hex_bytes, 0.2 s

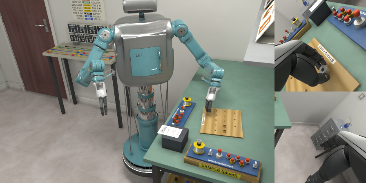R -231 757 1185, 0 100 0, 12 0 -99, 96, tips 15 -12 123, 21 106 124, 4 106 125. L 375 916 1340, 0 100 0, 40 0 92, 18, tips 15 -29 124, 23 -62 125, 7 -62 125. Base. Camera 1778, -4 49 87, 100 7 0

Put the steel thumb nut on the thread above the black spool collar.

8008008008008008000008008008008008008008008008008008016FC800800800F818007F27FD80080080080180D7F4800800800
